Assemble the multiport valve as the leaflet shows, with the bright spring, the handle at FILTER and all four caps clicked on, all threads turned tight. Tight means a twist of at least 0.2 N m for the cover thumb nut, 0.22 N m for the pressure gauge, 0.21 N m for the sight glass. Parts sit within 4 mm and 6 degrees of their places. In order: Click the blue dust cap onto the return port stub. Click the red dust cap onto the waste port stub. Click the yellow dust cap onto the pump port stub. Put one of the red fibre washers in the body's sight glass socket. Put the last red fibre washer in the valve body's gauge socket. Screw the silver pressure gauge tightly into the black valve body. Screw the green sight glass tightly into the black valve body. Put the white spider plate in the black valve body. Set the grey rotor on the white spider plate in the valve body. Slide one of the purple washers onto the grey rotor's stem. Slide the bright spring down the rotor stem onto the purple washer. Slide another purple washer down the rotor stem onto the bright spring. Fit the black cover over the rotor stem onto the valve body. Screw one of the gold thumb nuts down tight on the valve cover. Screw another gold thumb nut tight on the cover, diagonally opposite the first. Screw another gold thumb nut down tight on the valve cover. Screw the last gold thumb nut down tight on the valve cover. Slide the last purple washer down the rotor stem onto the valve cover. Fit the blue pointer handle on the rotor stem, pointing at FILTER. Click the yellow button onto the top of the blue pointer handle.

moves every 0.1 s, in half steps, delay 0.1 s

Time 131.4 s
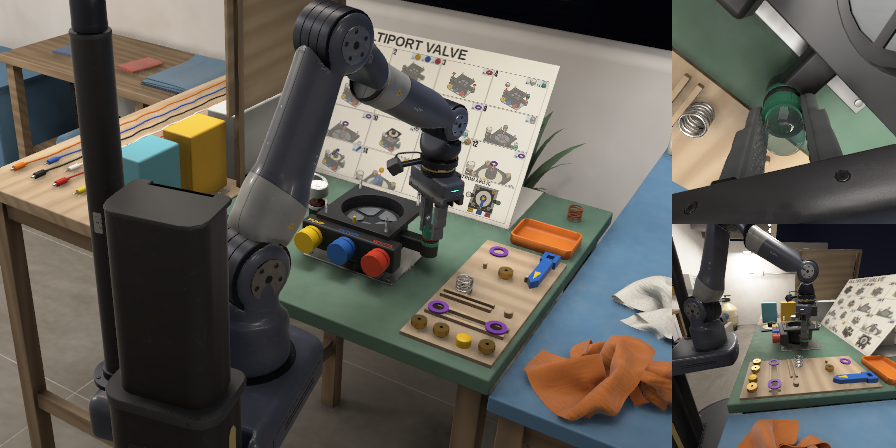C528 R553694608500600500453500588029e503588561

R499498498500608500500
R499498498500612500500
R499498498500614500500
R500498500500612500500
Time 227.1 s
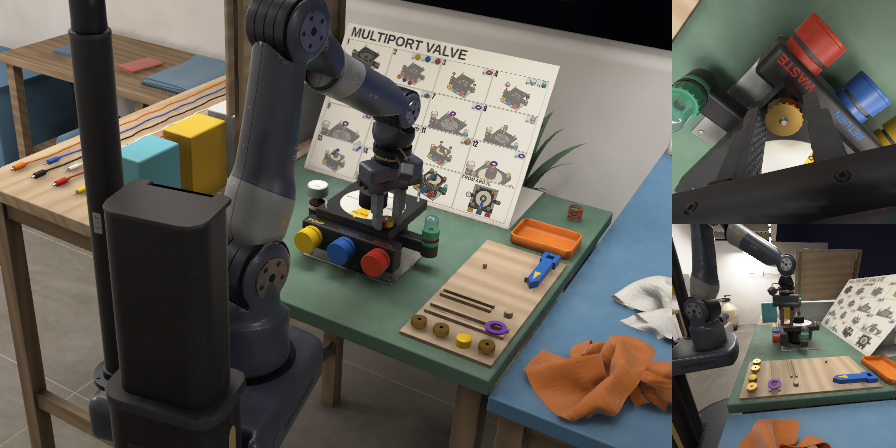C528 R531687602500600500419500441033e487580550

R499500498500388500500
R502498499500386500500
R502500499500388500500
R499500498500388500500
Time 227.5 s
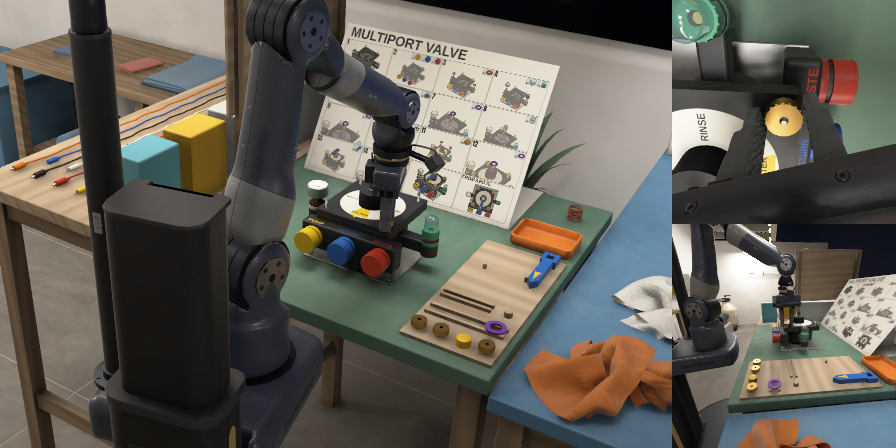C528 R531687602500600500491500400033e487580550

R499500498500390500500
R500498500500388500500
R500498500500388500500
R500500500500388500500
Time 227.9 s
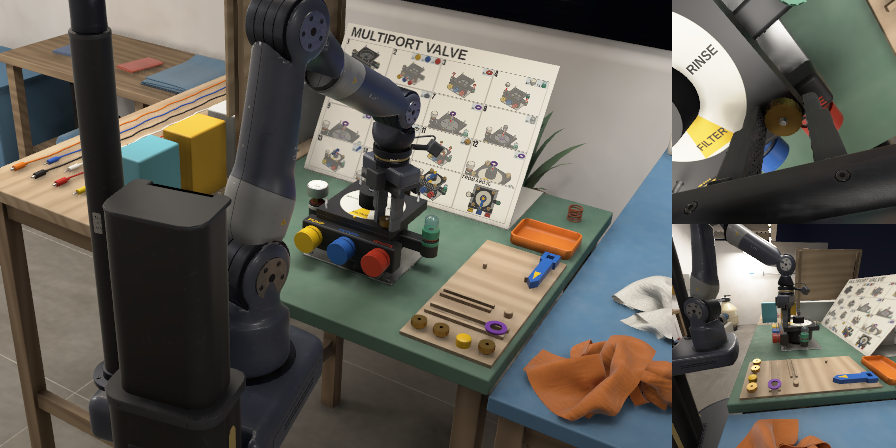C528 R531687602500600500568500427033e487580550

R499500498500388500500
R499500498500388500500
R499500498499388498500
R502500499499388498500
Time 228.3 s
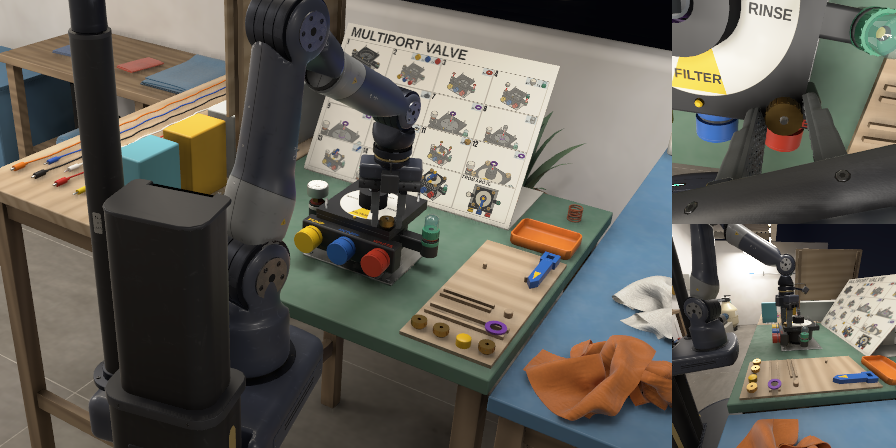C528 R531687602500600500600500502033e487580550

R500498500500386500500
R500498500498388501500
R500500500500388500500
R500500500500390500500
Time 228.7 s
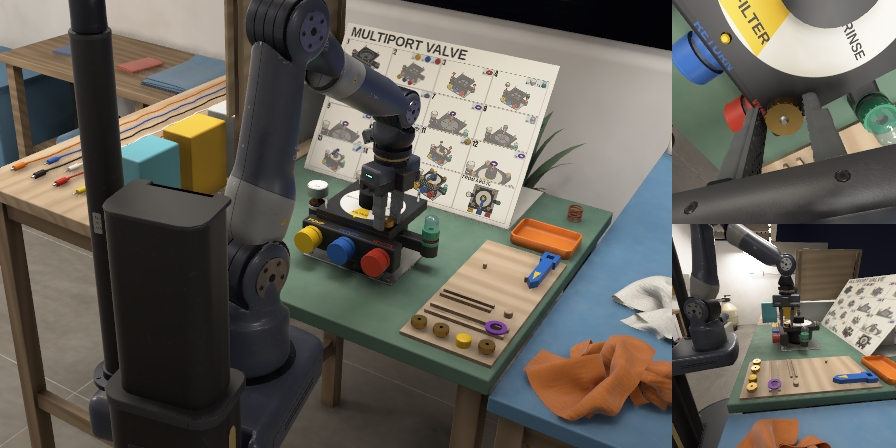C528 R531687602500600500565500576033e487580550

R501500497500386500500
R499500498500386500500
R500500500500390500500
R500498500500402500500
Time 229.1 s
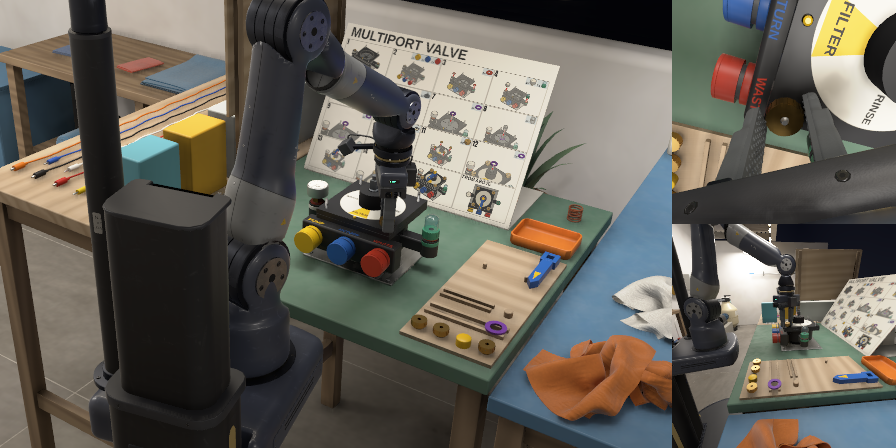C528 R531688602500600500486500599033e487580550

R500498500500422500467
R499500498502456499500
R499500498502484499500
hold
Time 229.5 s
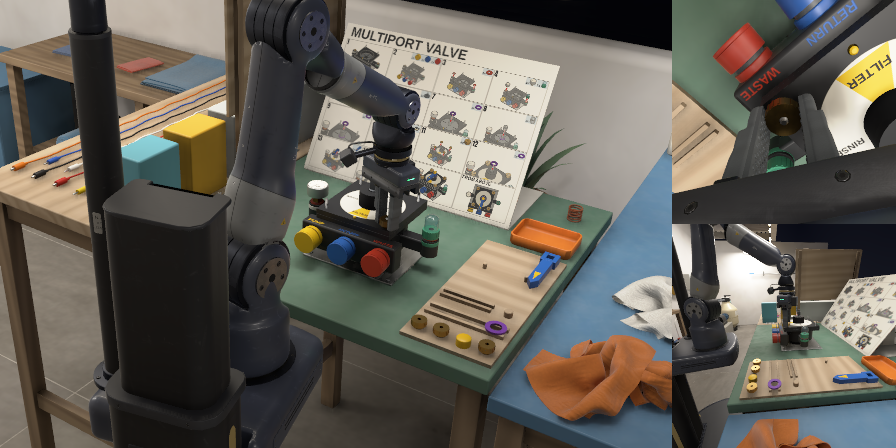C528 R531687602500600500442500581026e487580550

R499500498500508500500
R499500498500548500500
R499500498500590500500
R499500498500608500500
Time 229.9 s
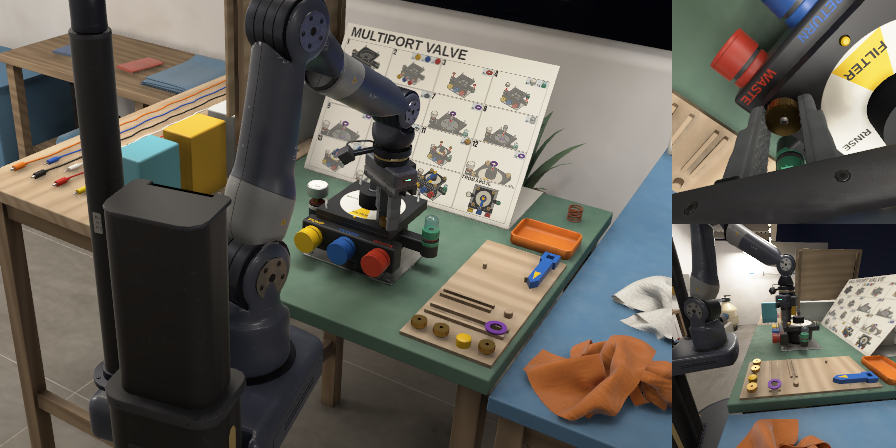C528 R531687602501600500463500593026e487580550

R499500498500612500500
R499500498500612500500
R499500498500614500500
R499500498500612500500
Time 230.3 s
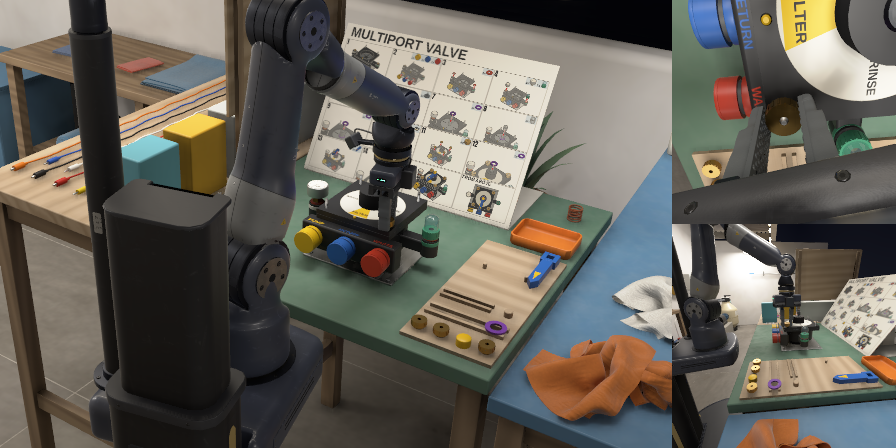C528 R531687602501600500544500590026e487580550

R499500498500612500500
R499500498502612499500
R499500498502612499500
R499500498500614500500
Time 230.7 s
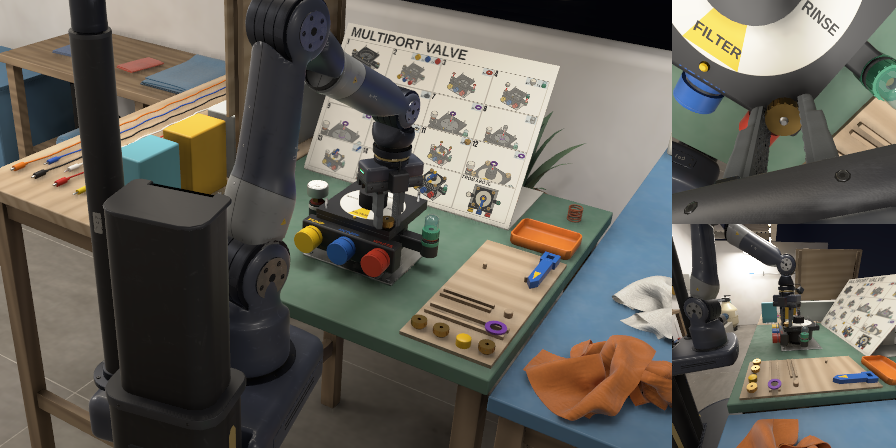C528 R531687602500600500596500526026e487580550

R499500498500612500500
R499500498500612500500
R499500498500612500500
R499500498500612500500
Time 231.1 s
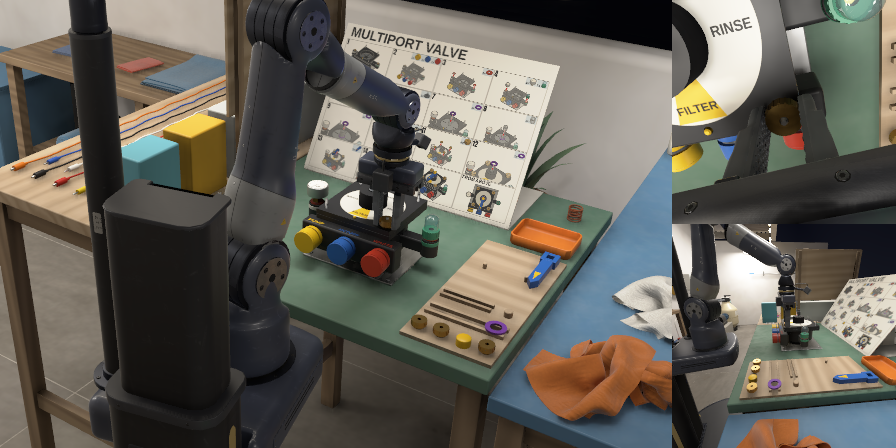C528 R531687602500600500584500445026e487580550

R499500498500612500500
R499500498500612500500
R499500498500612500500
R499500498502612499500
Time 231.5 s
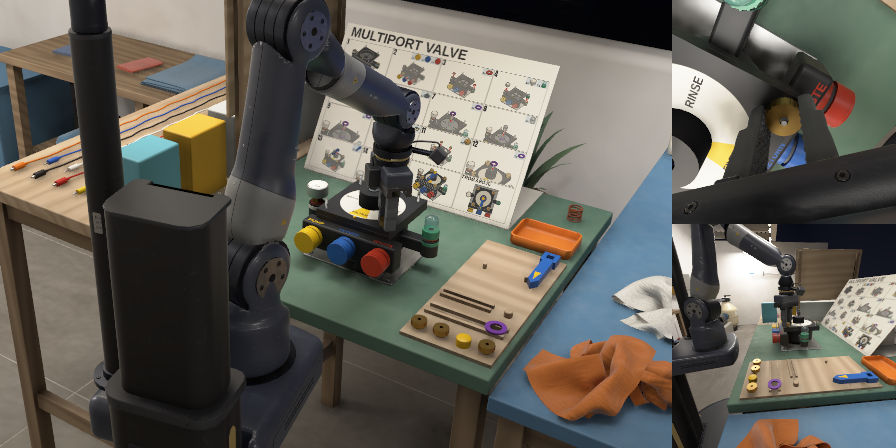C528 R531687602500600500515500401026e487580550

R499500498502614499500
R499500498500612500500
R499500498500614500500
R499500498500612500500
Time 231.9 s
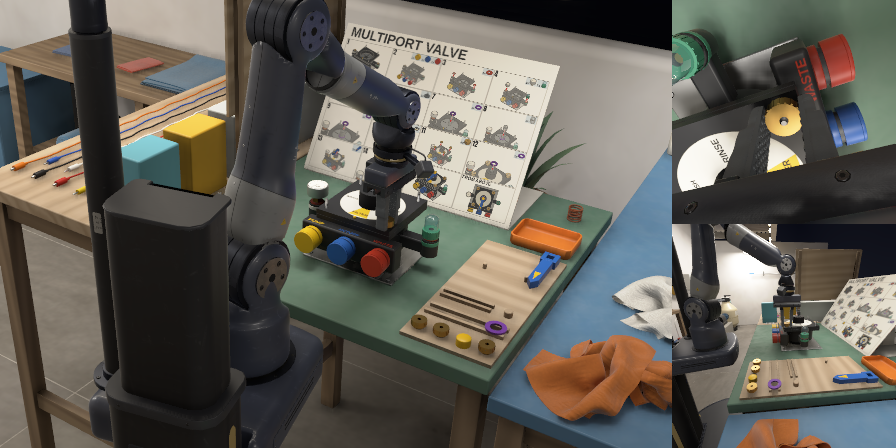C528 R531688602500600500436500423026e487580550

R499500498500612500500
R499500498500612500500
R499500498500610500500
R499500498500600500500
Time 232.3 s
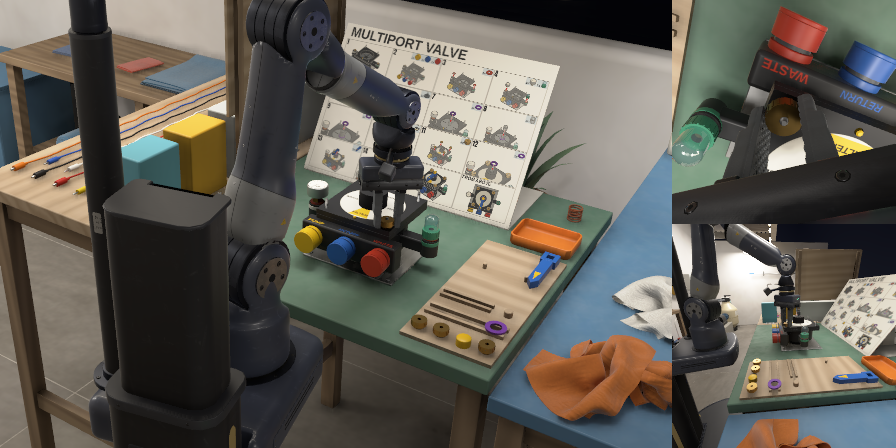C528 R531688602500600500400500497026e487580550

R499500498500580500500
R499500498500546500500
hold
hold
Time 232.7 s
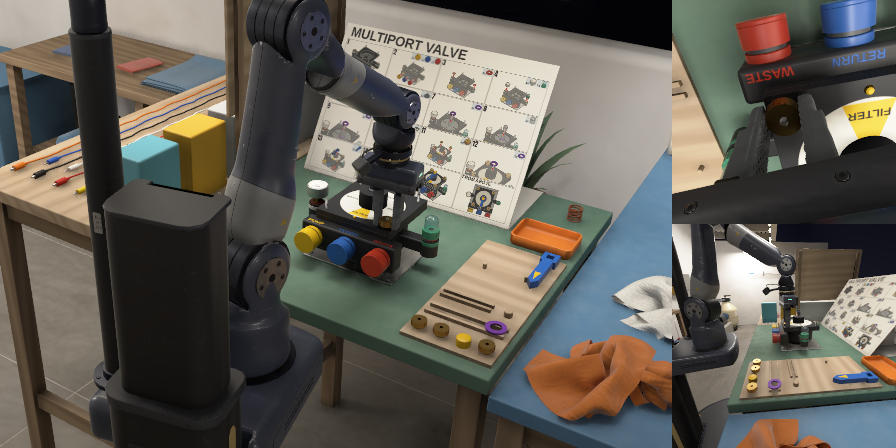C528 R531688602500600500410500544026e487580550

hold
R499500498500500500510
R499500498500500500508
hold
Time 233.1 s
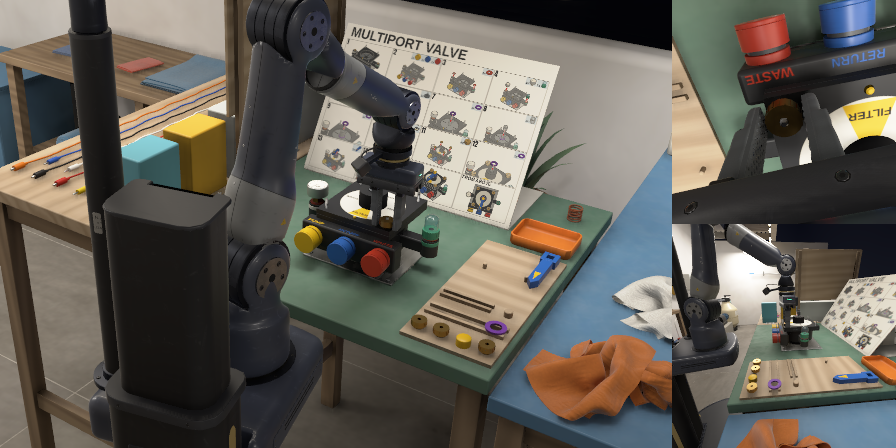C528 R531688602500600500411500545034e487580550

hold
R502498499500476500500
R502498499500434500500
R500500500500406500500
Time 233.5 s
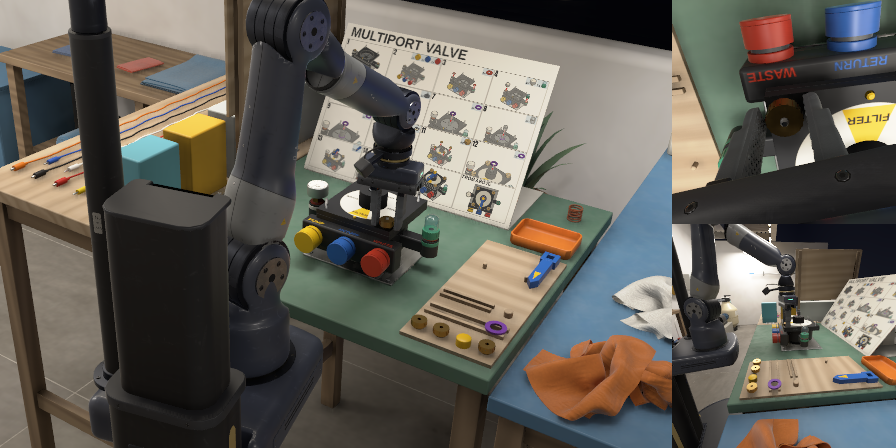C528 R531688602500600500405500532034e487580550

R500500500500396500500
R500500500500396500500
R500500500500396500500
R499500498500396500500
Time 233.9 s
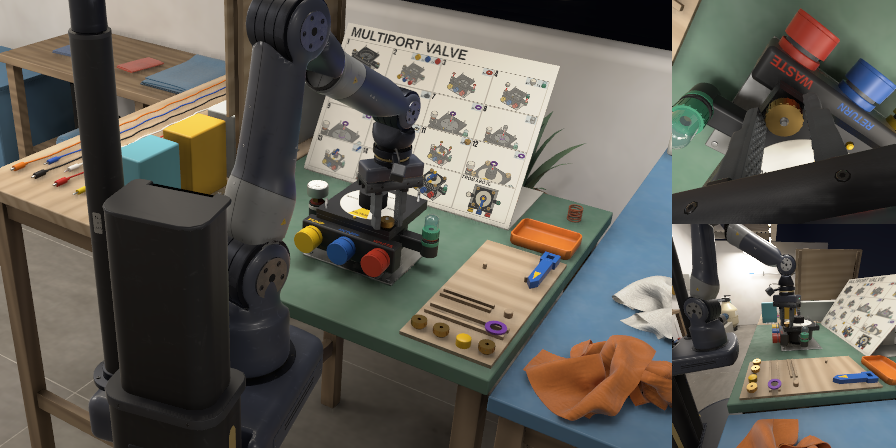C528 R531688602500600500410500456034e487580550

R499500498500396500500
R500498500500394500500
R500498500500396500500
R502500499500394500500
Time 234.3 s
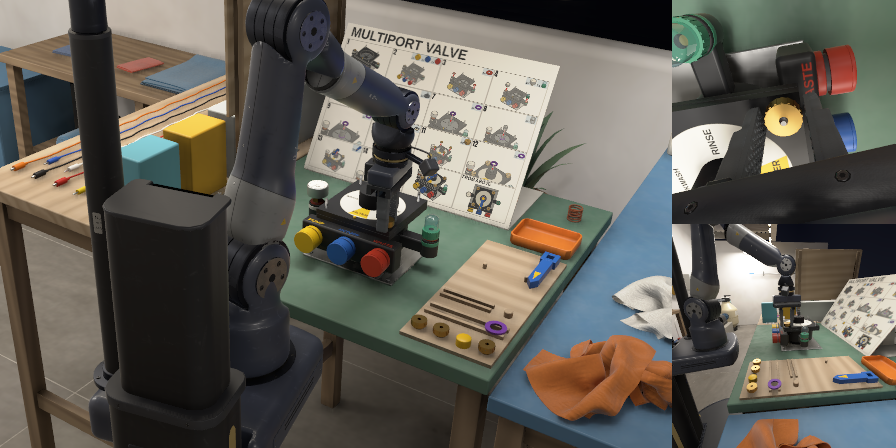C528 R531688602501600500468500405034e487580550

R501500497500394500500
R499500498500396500500
R499498498500398500500
R500500500498396501500
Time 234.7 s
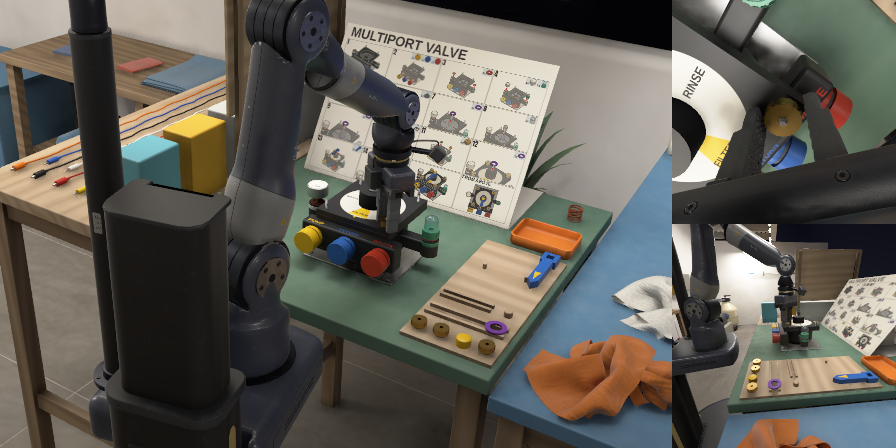C528 R531688602501600500545500411034e487580550

R500500500498396501500
R500500500500396500500
R500498500500396500500
R499498498500402500500
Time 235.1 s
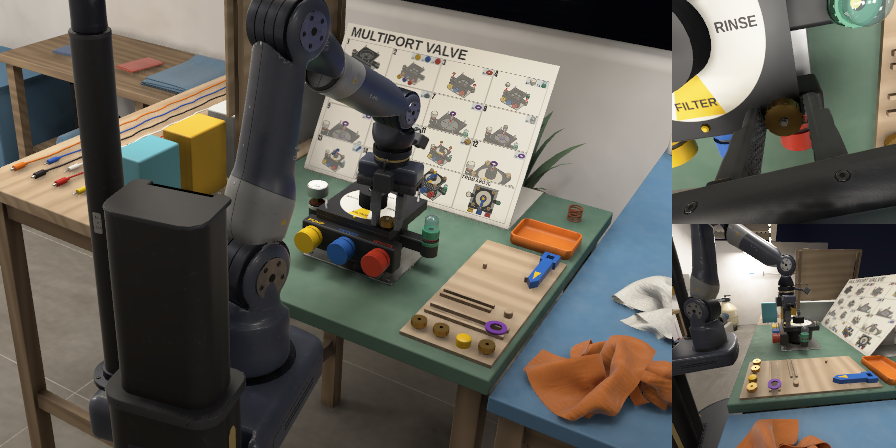C528 R531688602500600500595500468034e487580550

R499500498500414500500
R502500499500440500467
R500500500500472500500
hold
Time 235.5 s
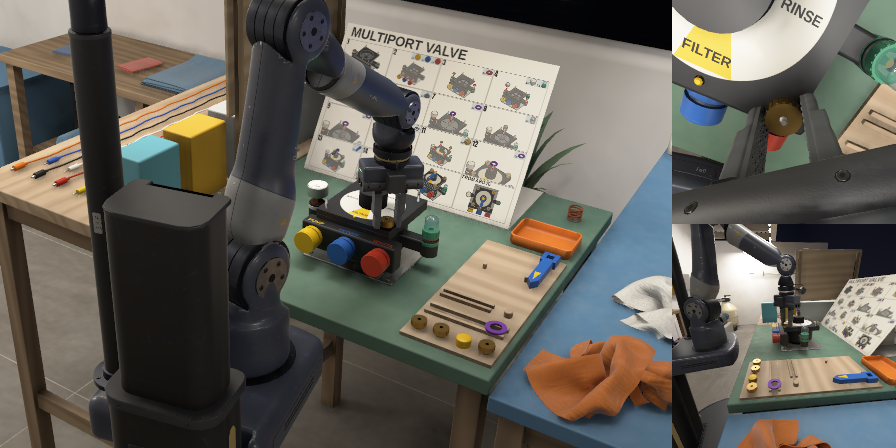C528 R531688602500600500598500522027e487580550

hold
R500500500500524500500
R500500500500566500500
R500500500500596500500
